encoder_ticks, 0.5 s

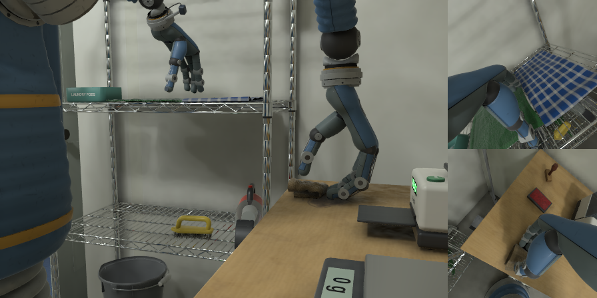R joints 145 39 -16 105 136 33 -98, 520 -581 945, -9 55 -83, 13 -82 -56, 56, tips 26 34 198, 37 116 200, 7 117 200, -22 115 194. L joints 125 6 52 80 95 52 -107, 802 -26 1167, 0 0 -100, -100 0 0, 154, tips 26 17 196, 37 -167 199, 7 -168 200, -22 -169 194. Torso joints 335. Camera -446 -829 1145, 88 46 -13, 46 -89 -1
3698,2496,1870,3241,3595,2422,931,56,26,34,198,37,116,200,7,117,200,-22,115,194,3475,2115,2643,2960,3134,2644,831,154,26,17,196,37,-167,199,7,-168,200,-22,-169,194,335

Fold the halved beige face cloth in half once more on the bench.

3767,2501,1850,3228,3609,2490,903,62,26,34,198,37,120,200,7,122,201,-22,115,193,3479,2119,2642,2967,3132,2642,833,154,26,17,196,37,-167,198,7,-168,200,-22,-169,194,335
